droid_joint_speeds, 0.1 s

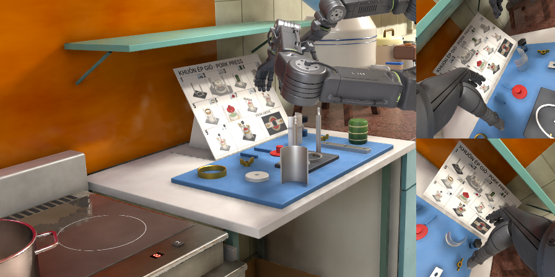R joints 131 12 -115 80 99 -68 65, 585 -5 289, 0 0 -100, 100 0 0, 81, tips 13 -10 103, 18 89 104, 3 90 105, -11 90 102, -24 88 86. L joints 101 57 -78 105 85 -75 27, 543 208 237, 0 0 -100, -92 39 0, 81, tips 13 10 103, 18 -89 104, 3 -90 105, -11 -90 102, -24 -88 86. Torso joints 703. Base. Camera -548 1559 533, 69 -68 -24, -71 -71 -5

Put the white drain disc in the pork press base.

[-0.01, 0.05, -0.01, 0.01, -0.01, 0.02, -0.02, 0.00, 0.000, 0.000, 0.000, 0.000, 0.000, 0.000, 0.000, 0.000, 0.000, 0.000, 0.000, 0.000, 0.000, 0.000, 0.000, 0.01, -0.06, -0.01, -0.02, -0.02, -0.01, 0.03, 0.00, 0.000, 0.000, 0.000, 0.000, 0.000, 0.000, 0.000, 0.000, 0.000, 0.000, 0.000, 0.000, 0.000, 0.000, 0.000, 0.000, -0.056, 0.243, 0.13]
